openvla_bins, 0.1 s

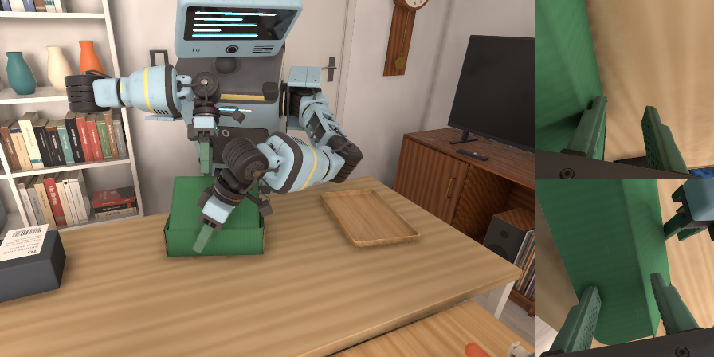R -152 -21 821, 2 99 -11, 6 -11 -99, 50. L -139 134 713, -46 81 35, -17 31 -94, 36. Base. Camera 494, 2 -90 -43

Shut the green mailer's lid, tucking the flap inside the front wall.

128 122 125 128 128 128 117 128 128 128 128 128 128 84 128 128 128
